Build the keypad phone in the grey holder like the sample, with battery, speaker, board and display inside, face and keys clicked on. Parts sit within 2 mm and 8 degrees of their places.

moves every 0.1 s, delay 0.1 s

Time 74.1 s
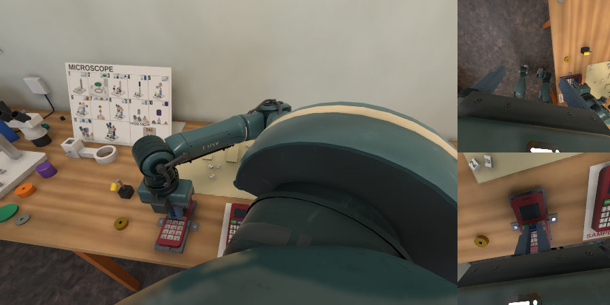C543 R467615313500600500599500489013e530566353 L396543270500600500555500583110e398501196 E443543

R499504502493499506500
R500505502
R500504501498500502500
hold
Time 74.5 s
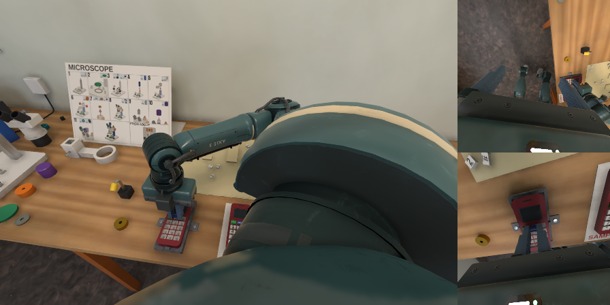C543 R466617313495600494599504489013e535565353 L396543270500600500555500583110e398501196 E443543

R502501501501500500500
R501501501504500497500
R500502500506500494500
R499502500505500495500
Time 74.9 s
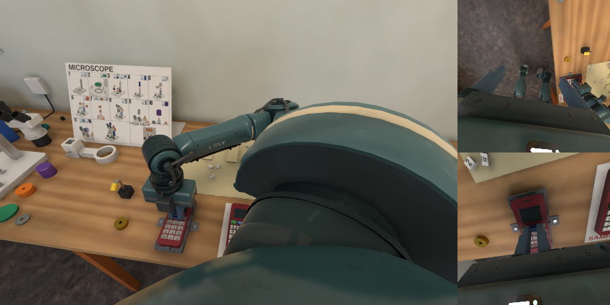C543 R467617313497600497599502489013e534566353 L396543270500600500555500583110e398501196 E443543

hold
hold
R499501499502500498500
R499500499505500496500
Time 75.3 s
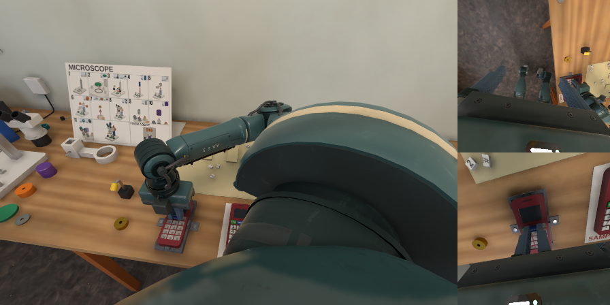C543 R466617313501600501599499489013e529567352 L396543270500600500555500583110e398501196 E443543

R499500499505500500500
R501500499503500504500
R502500500498500506500
R502499502493500505500
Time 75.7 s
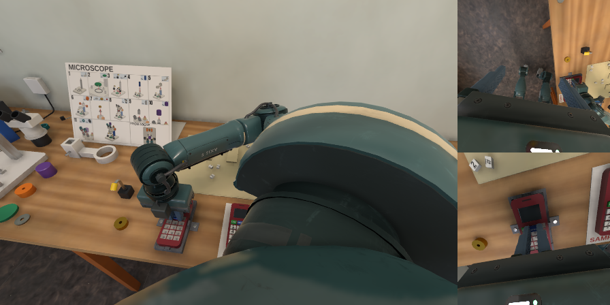C543 R467617313499600506599501489013e528568352 L396543270500600500555500583110e398501196 E443543

R500499503491500501500
R499500502492500497500
R498501501497500495500
R497501500502500494500
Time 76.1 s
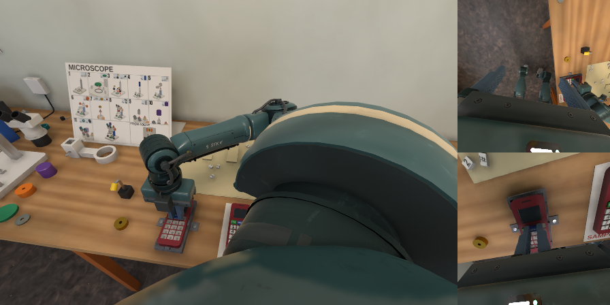C543 R467617313500600494599500489013e533566353 L396543270500600500555500583110e398501196 E443543

R498501499507500496500
R499501499509500498500
R500501499504500502500
R501501500498499504500
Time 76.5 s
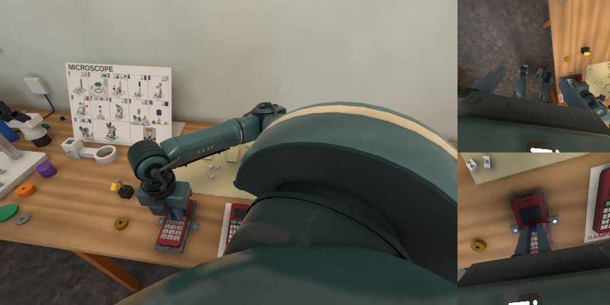C543 R466617313504600504599496489013e527568352 L396543270500600500555500583110e398501196 E443543

R501501500497499504500
R501501500498500501500
R500501500
hold
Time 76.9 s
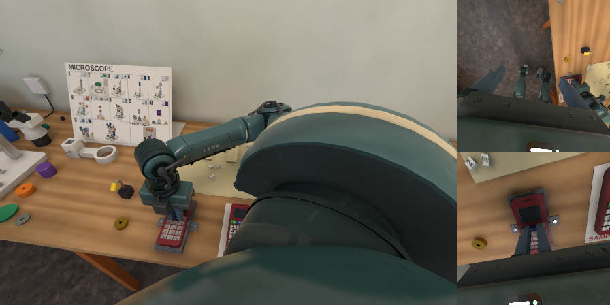C543 R467618313500600500599499489013e531567352 L396543270500600500555500583110e398501196 E443543

R500500500501500500510
R500500500501500500506
R500500500500500500500
hold
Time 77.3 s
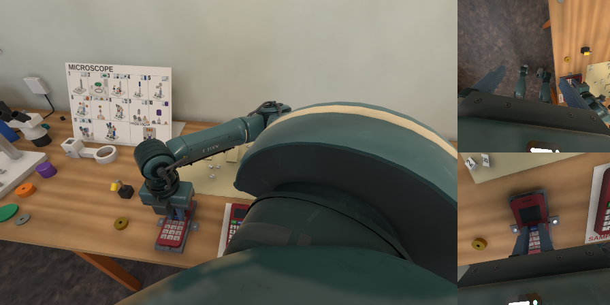C543 R467618313500600500599500489019e530567352 L396543270500600500555500583110e398501196 E443543

hold
R500497500
R500495501500500500488
R500495501
R500498500
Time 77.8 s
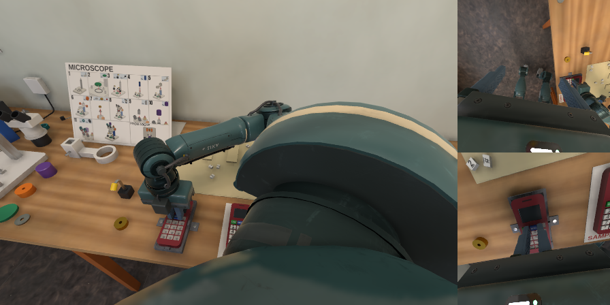C543 R467617313500600500599500489010e530567352 L396543270500600500555500583110e398501196 E443543

hold
R500501500
R500505500
R500508500
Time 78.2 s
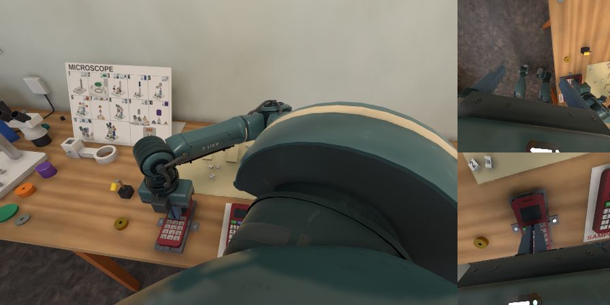C543 R466616313500600500599500489005e530567353 L396543270500600500555500583110e398501196 E443543

R500508500
R500507500
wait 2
R500505501
R500496503500501500500
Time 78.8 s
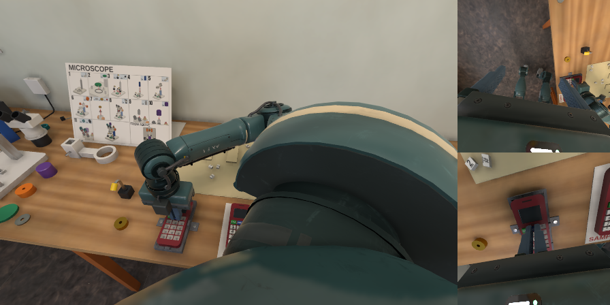C543 R466618314500600500599500489005e531568352 L396543270500600500555500583110e398501196 E443543

R500487509500502500500
R499487526500506500500
R498493543500510500514
R497498553500512500500
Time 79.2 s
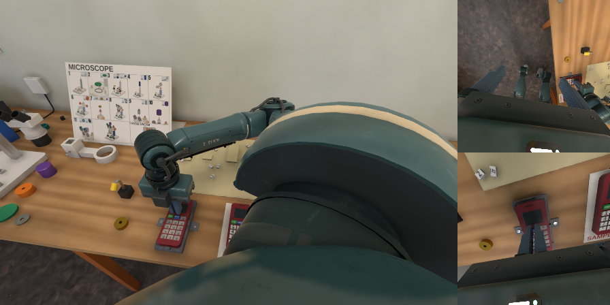C543 R466614319500600500599500485005e533565353 L396543270500600500555500583110e398501196 E443543

R496499557500513500500
R496499558500514500500
R497500558501514500500e505490502
R497500557501513500500
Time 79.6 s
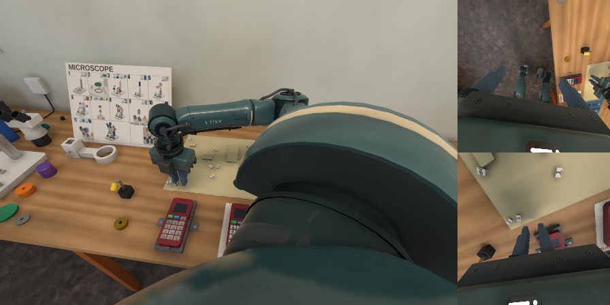C543 R465614342501600500594499466019e539560354 L396543270500600500555500583110e398501196 E443543

R497500557501513500500
R496500557500513500500
R496500557500513500500
R496502553500513500500
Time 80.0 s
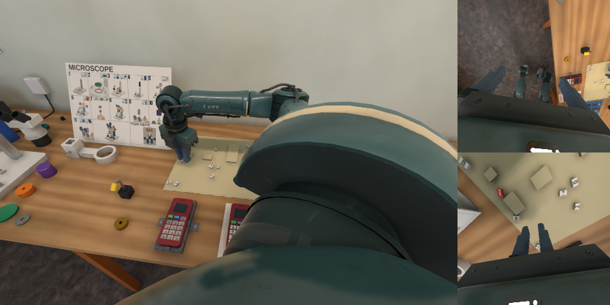C543 R463614370501600500585499447019e535558355 L396543270500600500555500583110e398501196 E443543

R497504545501511500500
R498511530501507500500
R499517514
R499514504
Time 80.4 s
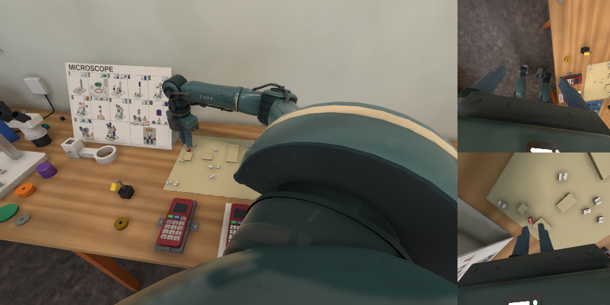C543 R462616386501600500577499436019e530559355 L396543270500600500555500583110e398501196 E443543

hold
hold
hold
hold
